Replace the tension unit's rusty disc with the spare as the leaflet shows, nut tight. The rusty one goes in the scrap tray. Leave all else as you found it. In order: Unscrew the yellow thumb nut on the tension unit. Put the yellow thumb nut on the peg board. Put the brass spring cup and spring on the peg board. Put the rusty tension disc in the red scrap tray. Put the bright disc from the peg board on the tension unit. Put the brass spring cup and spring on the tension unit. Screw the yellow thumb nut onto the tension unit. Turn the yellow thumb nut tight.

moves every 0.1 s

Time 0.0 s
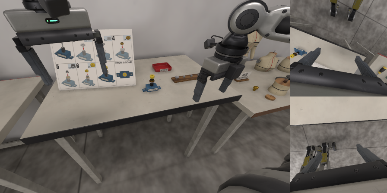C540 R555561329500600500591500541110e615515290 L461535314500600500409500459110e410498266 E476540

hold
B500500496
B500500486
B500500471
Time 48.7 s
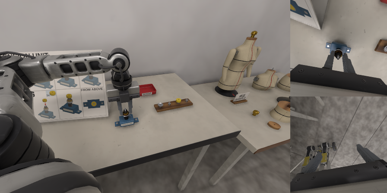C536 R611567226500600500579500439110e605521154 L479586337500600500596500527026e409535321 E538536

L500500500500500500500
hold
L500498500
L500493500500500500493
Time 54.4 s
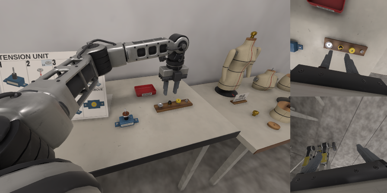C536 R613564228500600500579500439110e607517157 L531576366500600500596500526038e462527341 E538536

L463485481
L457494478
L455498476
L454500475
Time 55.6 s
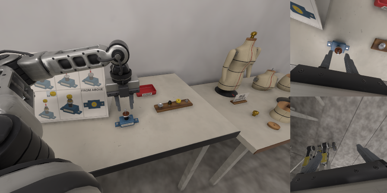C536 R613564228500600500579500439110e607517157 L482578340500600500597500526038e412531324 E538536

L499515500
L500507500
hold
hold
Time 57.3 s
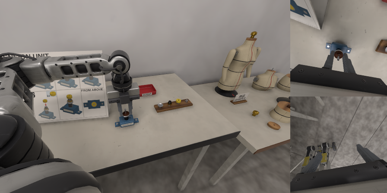C536 R613564228500600500579500439110e607517157 L482583340500600500596500526027e412532324 E538536

L500489500
L500489500
L500492500
hold
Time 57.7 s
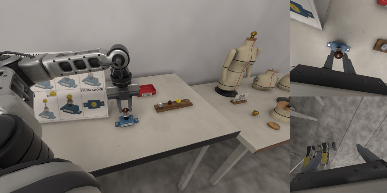C536 R613564228500600500579500439110e607517157 L482579340500600500596500526027e412532324 E538536

hold
L500500500
hold
L500497500
L500492500
L500486501
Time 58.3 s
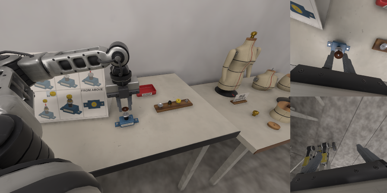C536 R613564228500600500579500439110e607517157 L482577340500600500596500526027e412531324 E538536

L501480503
L505481513
L509488529e515494510
L513496541e520494514
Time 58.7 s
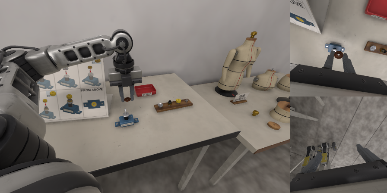C536 R613564228500600500579500439110e607517157 L485570349500600500596500526027e416529327 E538536

L515502547e524495515
L516506549e526497515
L516507550e529500515
L516507549
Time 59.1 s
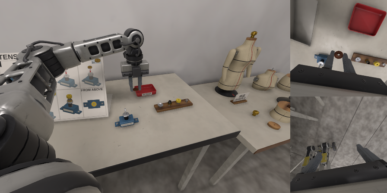C536 R613563228500600500579500439110e607517157 L491572370500600499596501526027e428528334 E538536

L516507549
L516507549
L516508548
L514512543
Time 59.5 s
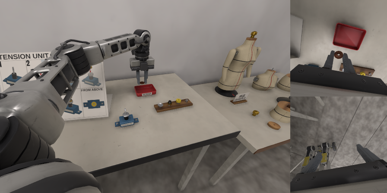C536 R613563228500600500579500439110e607517157 L498575391500600499596500526027e446528340 E538536

L511517535
L508519525
L504517513
L501512504
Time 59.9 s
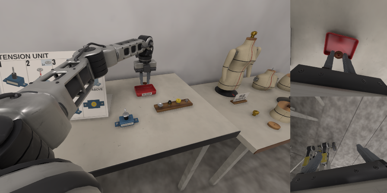C536 R613563228500600500579500439110e607517157 L501582400499600500596500526027e460530341 E538536

L500506501
hold
hold
hold
L500504502
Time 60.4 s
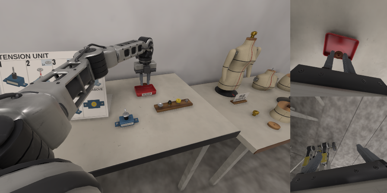C536 R613563228500600500579500439110e607517157 L501583400500600500596500526027e460531341 E538536

L501508504
L502514505
L502519505
L501521503
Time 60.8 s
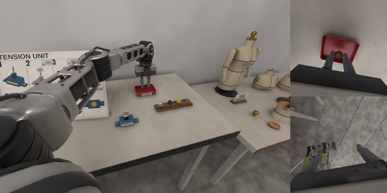C536 R613563228500600500579500439110e607517157 L502589402500600500597500526027e464533341 E538536

L500519501
L500515500
L500511500
L500506500
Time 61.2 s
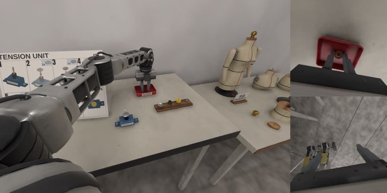C536 R613563228500600500579500439110e607517157 L502596403499600500596500526027e464537341 E538536

hold
hold
L500500500500500499511
hold
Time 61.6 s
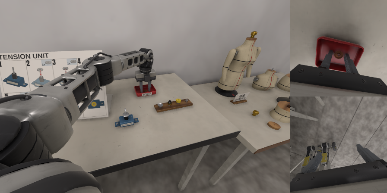C536 R613563228500600500579500439110e607517157 L502596403500600500596500526038e464537341 E538536

hold
hold
L500497500
L500493500
L500485500
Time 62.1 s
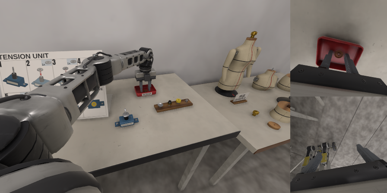C536 R613563228500600500579500439110e607517157 L502595403500600500596499526038e464536341 E538536

L500475501
L501467499
L502462496
L506465487
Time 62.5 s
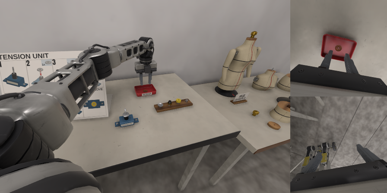C536 R613563228500600500579500439110e607517157 L502581402500600501597499526038e463530341 E538536

L512472476
L517482466
L519493460
L520500457
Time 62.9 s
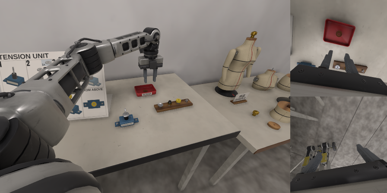C536 R613563228500600500579500439110e607517157 L508573391500600501597499526038e455527341 E538536

L521502456
L521505457e497498500
L520511460e499500500
L516517468e502507501
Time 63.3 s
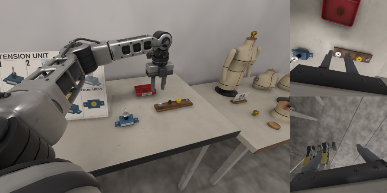C536 R611567226500600500579500439110e605521154 L515578367500600501596500527038e449531338 E538536

L510525480e502511501
L505525490
L502518496
L501510499
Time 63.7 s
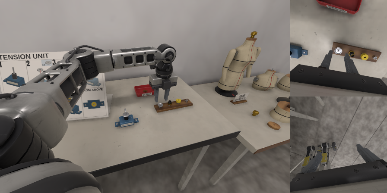C536 R613564228500600500579500439110e607517157 L521584364500600500596500526038e452532341 E538536

hold
hold
hold
L501503500
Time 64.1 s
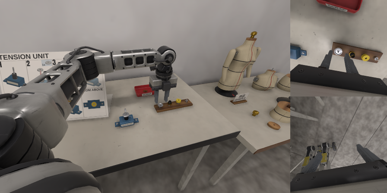C536 R613564228500600500579500439110e607517157 L521586364500600500596500526038e452532341 E538536

L501507500
L501511499500500501500
L501512500
L501511500
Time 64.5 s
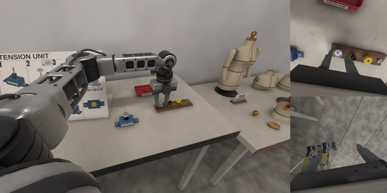C536 R613564228500600500579500439110e607517157 L522590364500600500596500526038e453534341 E538536

L500509500
hold
L500501500
hold
hold
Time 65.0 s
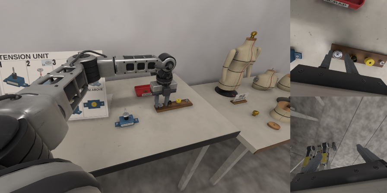C536 R613564228500600500579500439110e607517157 L522592364500600500596500526038e453535341 E538536

L499500500500500500481
hold
hold
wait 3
L500496500
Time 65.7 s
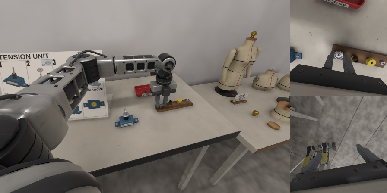C536 R613564228500600500579500439110e607517157 L521592364500600500596500526027e453535341 E538536

L500490500
L501484500
L500480500
L499472500
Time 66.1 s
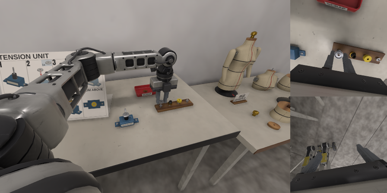C536 R613564228500600500579500439110e607517157 L521587364500600500596500526027e453532341 E538536

L497466499
L489466493
L478470487
L467481481
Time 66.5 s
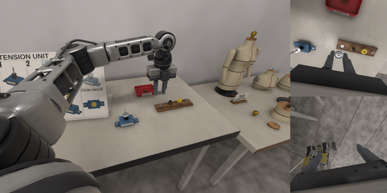C536 R613564228500600500579500439110e607517157 L516571361500600500596500526027e448527340 E538536

L461492477
L458499475
L457501475
L458501475
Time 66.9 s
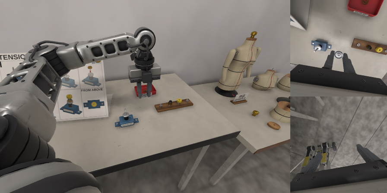C536 R613564228500600500579500439110e607517157 L501569351500600501597500526027e429528335 E538536

L460502476
L465507480
L473512484
L484513490
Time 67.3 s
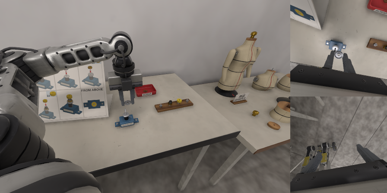C536 R613564228500600500579500439110e607517157 L483572341500600500596500526027e414530326 E538536

L493511496
hold
L500502501
hold
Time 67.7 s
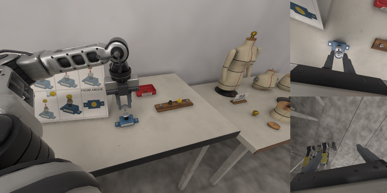C536 R613564228500600500579500439110e607517157 L482575340500600500596500526027e412531324 E538536

hold
hold
L500502499
L500504499
L500505500
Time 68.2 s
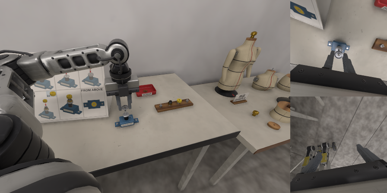C536 R613564228500600500579500439110e607517157 L482576340500600500596500526027e412531324 E538536

L501505500
L500505500
L500505500
L500505500
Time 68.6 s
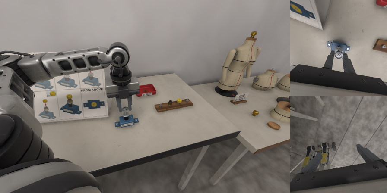C536 R613564228500600500579500439110e607517157 L482578340500600500596500526027e412531324 E538536

L500505500
L500505500
L500505500
L500505500
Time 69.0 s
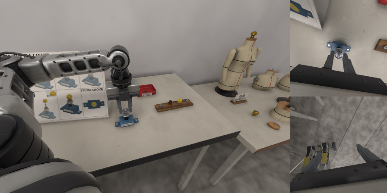C536 R613564228500600500579500439110e607517157 L482581340500600500596500526027e412532324 E538536

L500505500
L500505500
L500505500
L500505500
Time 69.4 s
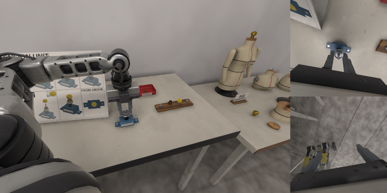C536 R613564228500600500579500439110e607517157 L482583340500600500596500526027e412532324 E538536

L500504500
L500503500
L500501500
hold
hold
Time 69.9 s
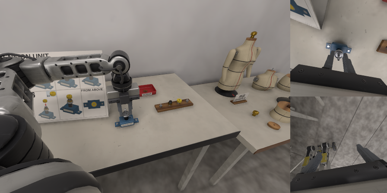C536 R613564228500600500579500439110e607517157 L482584340500600500596500526027e412532324 E538536

L500500500500501500511
hold
hold
hold
L500497500
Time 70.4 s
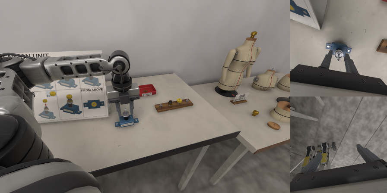C536 R613564228500600500579500439110e607517157 L482584340500600500597500525038e412532324 E538536

L500492500
L500484500
L501475500
L508472504
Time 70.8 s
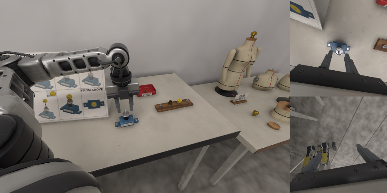C536 R613564228500600500579500439110e607517157 L482577340500600500597500525038e412531324 E538536

L521476511e521491515
L533484518500499500500e532488521
L541492521e539493523
L544498522e542495521
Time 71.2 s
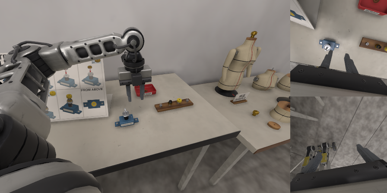C536 R613563228500600500579500439110e607517157 L495569347500600500597500526038e425527333 E538536

L544501522
L544501523
L544501523
L544502523
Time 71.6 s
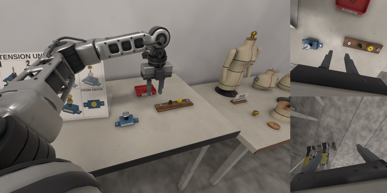C536 R613563228500600500579500439110e607517157 L514569357499600500596501526038e446526340 E538536

L543503523
L539510520
L531520516
L520527511
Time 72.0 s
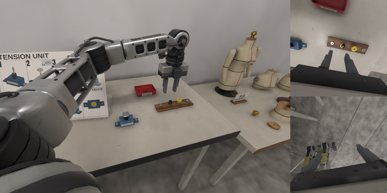C536 R613563228500600500579500439110e607517157 L531573365499600500597501526038e464527341 E538536

L509530506
L502527503
L500519501
L500511500
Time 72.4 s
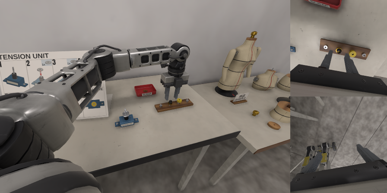C536 R613563228500600500579500439110e607517157 L534584367500600500597500526038e466532341 E538536

hold
hold
hold
L500503501
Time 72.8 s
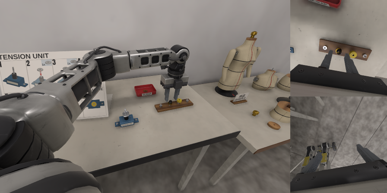C536 R613563228500600500579500439110e607517157 L534585367500600500597500526038e466532341 E538536

L500507502
L500510501
L500511501
L500510500
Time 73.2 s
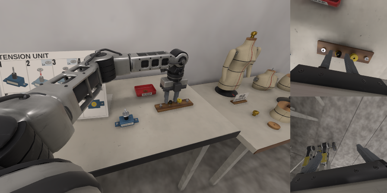C536 R613563228500600500579500439110e607517157 L534590368500600500597500526038e466534341 E538536

L500508500
hold
hold
hold
L500500500500500500476
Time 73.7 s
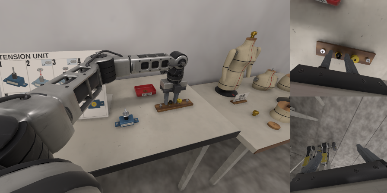C536 R613563228500600500579500439110e607517157 L534591368500600500597500526038e467535341 E538536

hold
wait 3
L500500500500500500492
hold
hold
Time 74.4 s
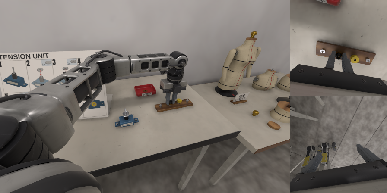C536 R613563228500600500579500439110e607517157 L533591368500600500597500526020e467535341 E538536

L500495500
L500490500
L500484500
L500479500
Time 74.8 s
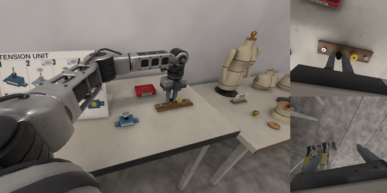C536 R613563228500600500579500439110e607517157 L533587368500600500597500526020e466533341 E538536

L499470499
L496465497
L485467492
L473473487
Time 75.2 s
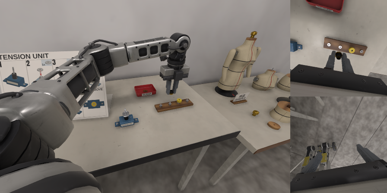C536 R613564228500600500579500439110e607517157 L532575366500600500597500526020e463527341 E538536

L464485482
L459495479
L456500478e452499493
L456500477
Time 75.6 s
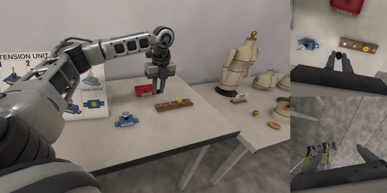C536 R613563228500600500579500439110e607517157 L513569357500600501597500526020e444526339 E538536

L456500476
L456501477
L457501477
L458502478
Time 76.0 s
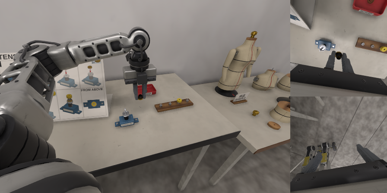C536 R613563228500600500579500439110e607517157 L494569347500600501597500526020e425528333 E538536

L464507481
L472511485
L484512491
L493511497
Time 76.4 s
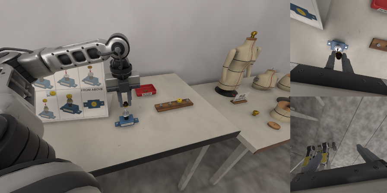C536 R613563228500600500579500439110e607517157 L482573340500600500597500526020e413530325 E538536

L498507499
hold
hold
hold
L500501501
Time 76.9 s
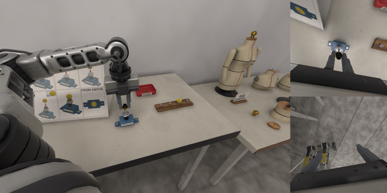C536 R613563228500600500579500439110e607517157 L482575340500600500597500526020e412530324 E538536

L500503501
L500505500
L500505500
L500505500
